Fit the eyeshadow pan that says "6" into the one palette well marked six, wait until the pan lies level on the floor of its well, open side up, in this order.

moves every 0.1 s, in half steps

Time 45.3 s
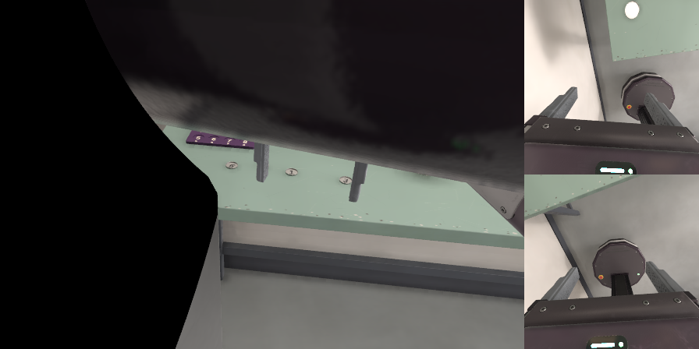C533 R516580355500600500595500467110e549538272 L432580397500600500594500467110e390488341

R500498498 L500498496
B502499500
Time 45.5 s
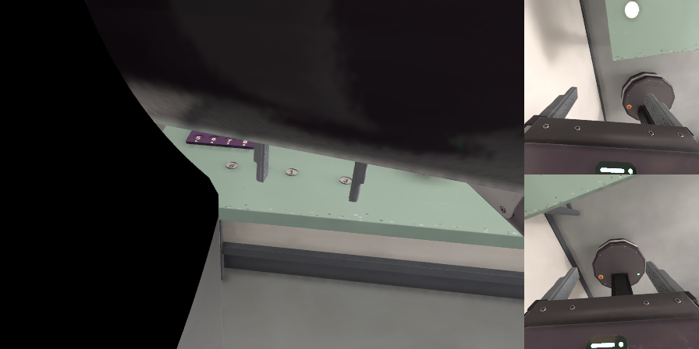C533 R516580355500600500595500467110e549538272 L432580396500600500594500467110e390488341

B508496500
B516492500
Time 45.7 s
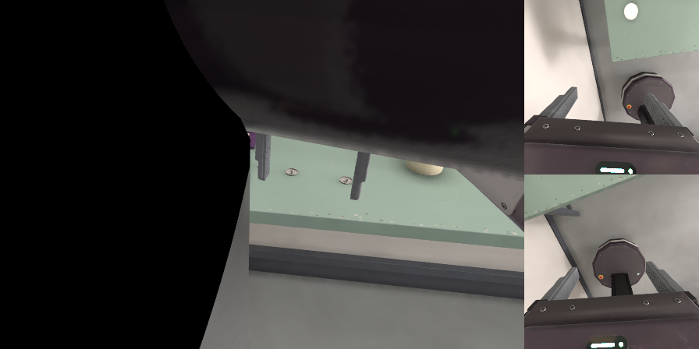C533 R517580357501600500595499467110e550538273 L433580398500600500594500467110e391488342

L506498503 B524489500
R508502503 B532486500
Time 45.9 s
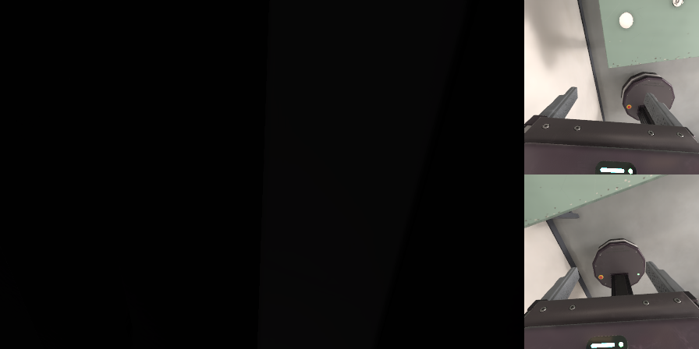C533 R522580362500600500595500467110e554538277 L438580403500600500594500467110e395489346

B538483500
B542480500
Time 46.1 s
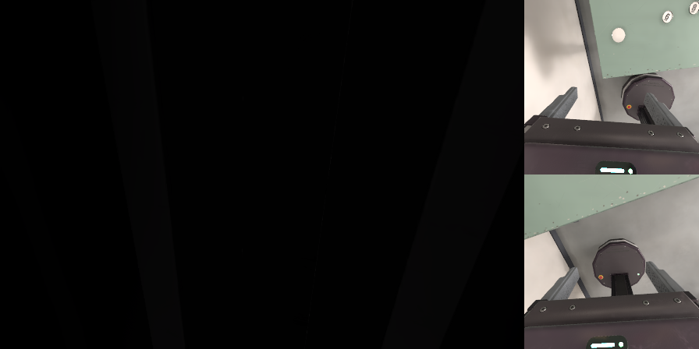C533 R529580369500600500595500467110e560538284 L445580410500600500594500467110e402489353

B546478500
B548477500
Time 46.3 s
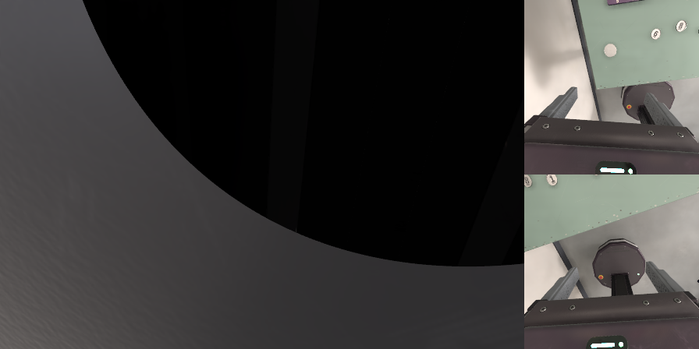C533 R535580375500600500595500467110e568538292 L451580416500600500594500467110e409489360

B549477500
B549477500
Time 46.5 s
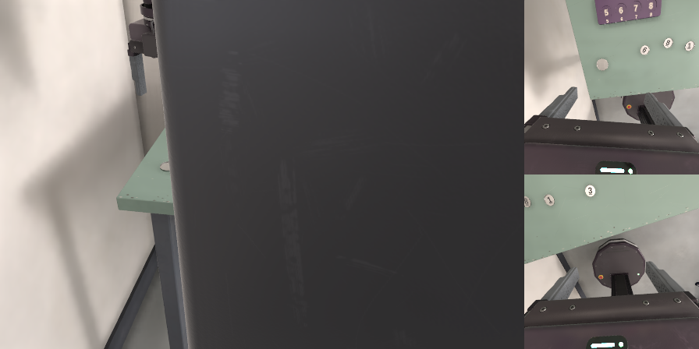C533 R546580386500600500595500467110e576538300 L462580427500600500594500467110e418488369

B548477500
B545479500
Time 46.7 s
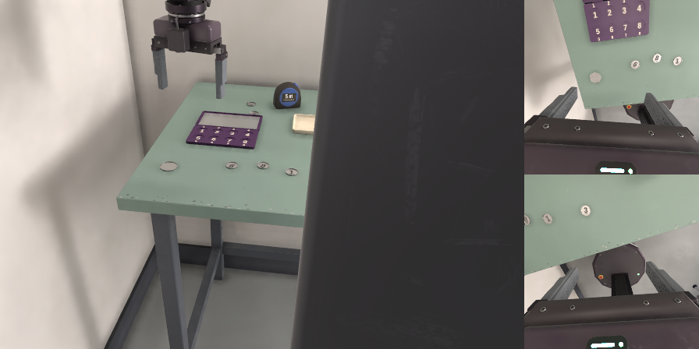C533 R554580395500600499595500467110e585538309 L470580436500600500594500467110e426488377

B541481500
B536483500
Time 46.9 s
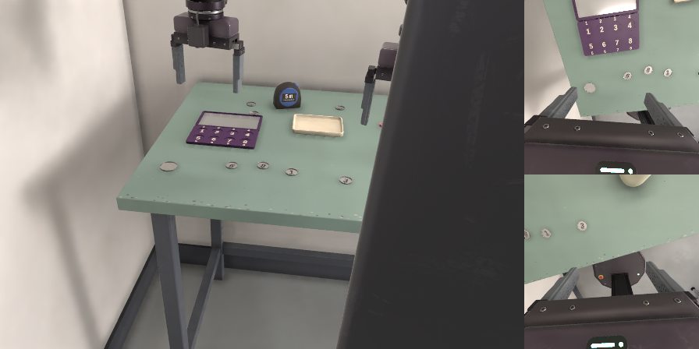C533 R561580402500600499595500467110e592538316 L477580443500600499594500467110e433488385

B530486500
B523489500
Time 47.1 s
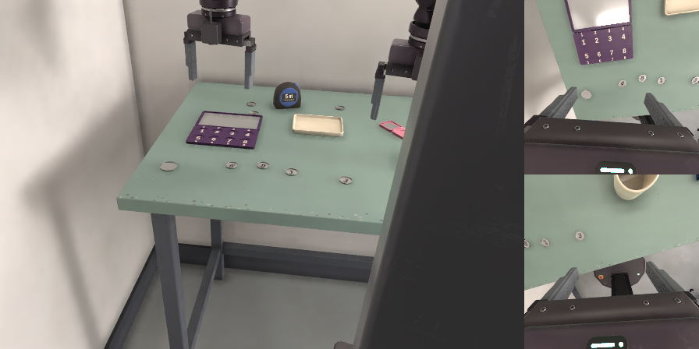C533 R566580407500600499595500467110e598538322 L482580448500600500594500467110e438488390

B515493500
B507497500
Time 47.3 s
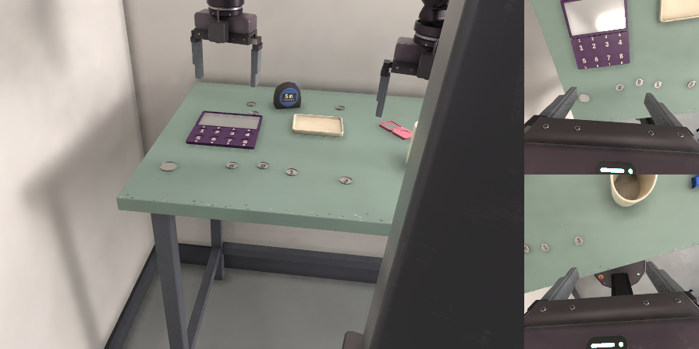C533 R568580409500600499595500467110e600538324 L484580450500600499594500467110e441488393

hold
hold
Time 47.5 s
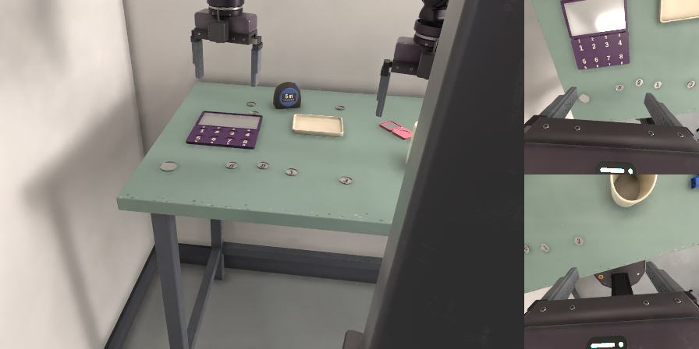C533 R567580408500600500595500467110e601538325 L483580449500600500594500467110e441488393

hold
hold
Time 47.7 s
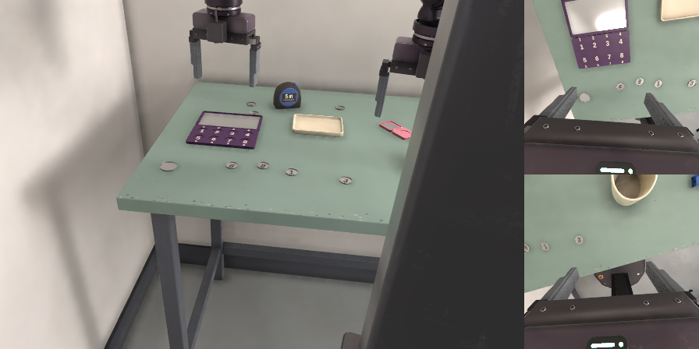C533 R567580408500600500595500467110e601538325 L483580449500600500594500467110e441488393

hold
hold
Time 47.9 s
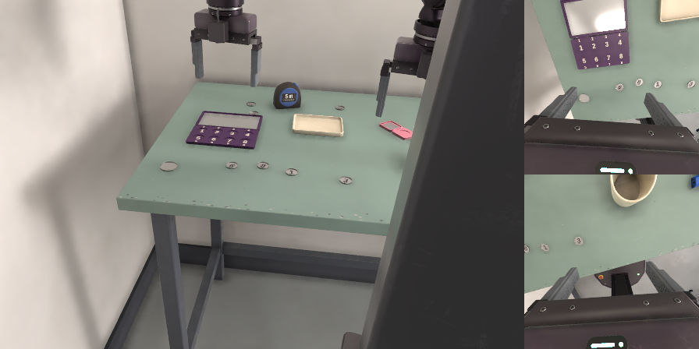C533 R568580409500600500594500467110e600538325 L484580450500600500594500467110e442488394

hold
hold
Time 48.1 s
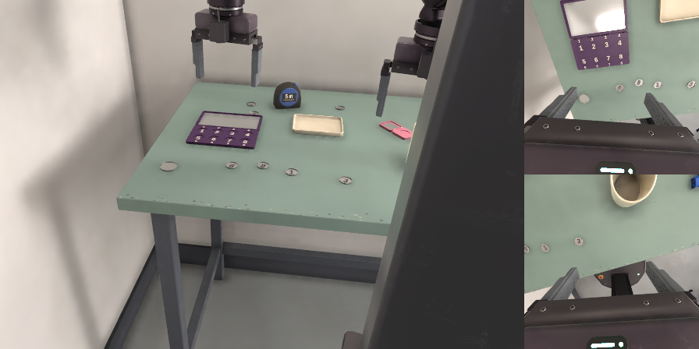C533 R568580409500600500595500467110e601538325 L484580450500600500594500467110e442488394

hold
L503504492500500500485
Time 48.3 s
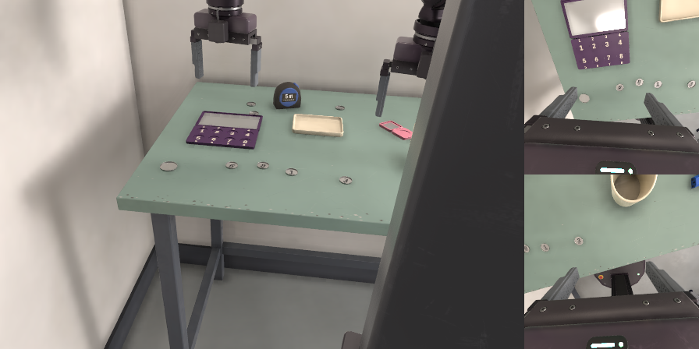C533 R567580408500600500595500467110e601538325 L484580449500600500594500467110e442488394

L506514484500500500470
L507536469
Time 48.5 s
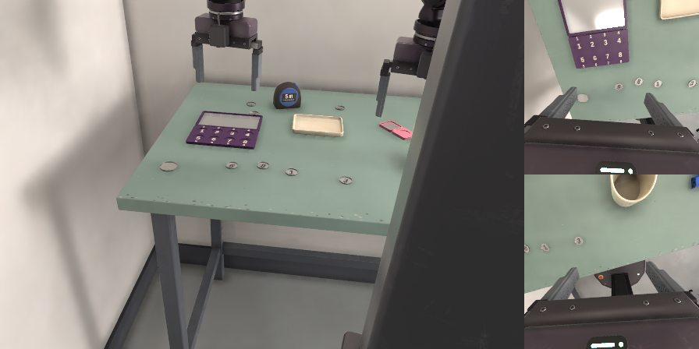C533 R567580409500600500595500467110e601538325 L484583448500600500594500467110e442489393

L509558453500500500460
L509576445500500500461
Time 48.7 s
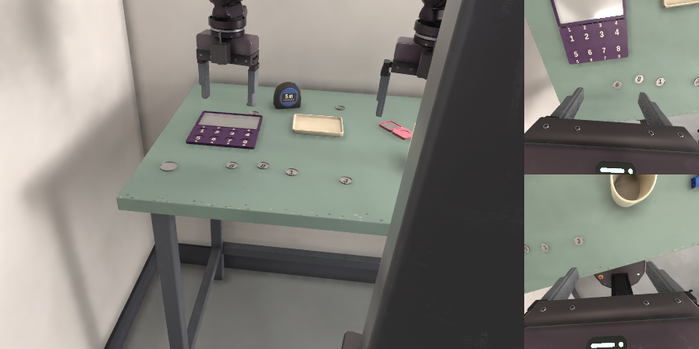C533 R568580409500600500595500467110e601538325 L485590442500600499594500467082e441490392

L509584445502500500460
L508584457
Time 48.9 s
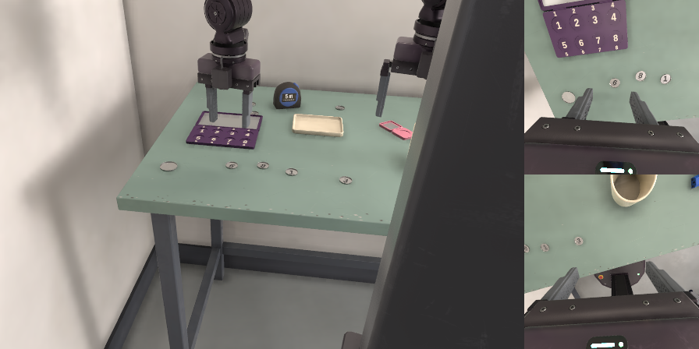C533 R567580408500600500595500467110e601538325 L486600436500600500594500467053e441493390

L507576469500500500486
L506560480
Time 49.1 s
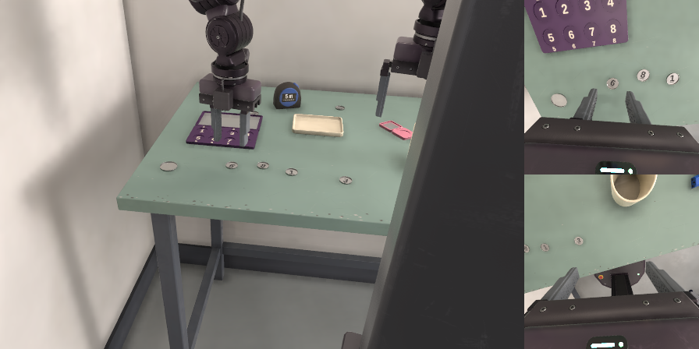C533 R567580408500600500595500467110e601538325 L486607434500600499594500467046e443497389

L503544490
L500524496
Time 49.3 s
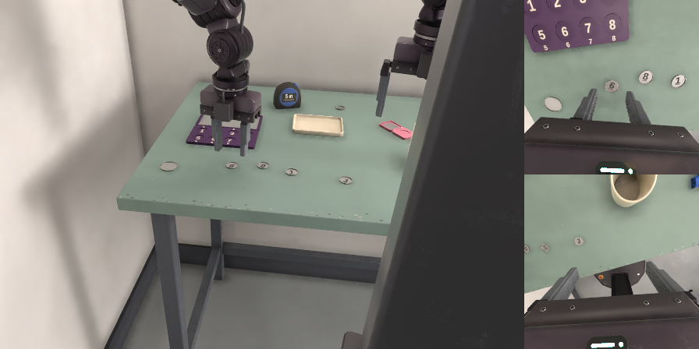C533 R567580409500600500595500467110e601538325 L487613433500600499595500467046e445500389

L502510496
hold
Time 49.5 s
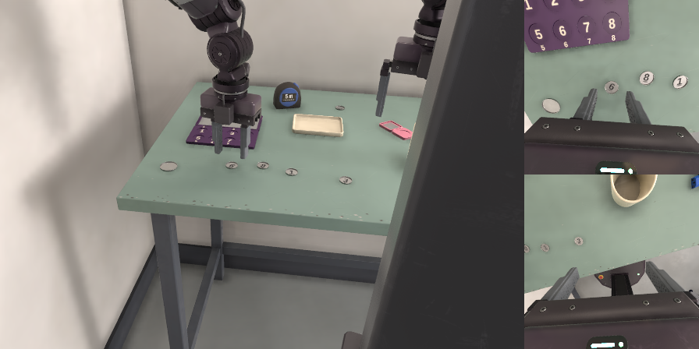C533 R567580409500600500595500467110e601538325 L487614433500600499594500467046e445501389

hold
hold
L500498498
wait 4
L502496496
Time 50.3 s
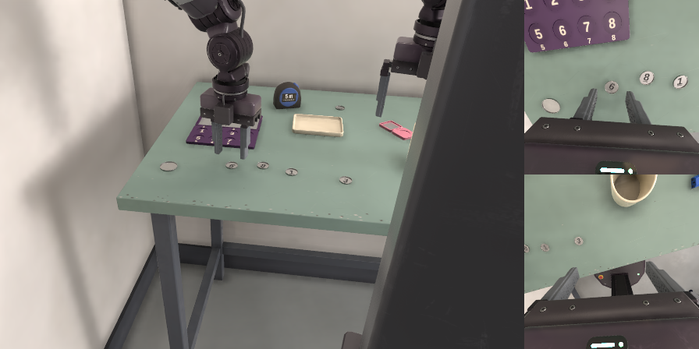C533 R567580409500600500595500467110e601538325 L487614433500600499594500467046e445501389

hold
hold
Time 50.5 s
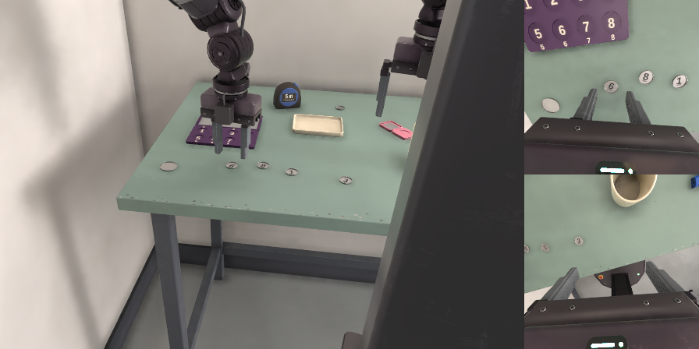C533 R567580409500600500595500467110e601538325 L487613433500600499594500467046e445500389

hold
L500500498500500500497
L500506498500500500494
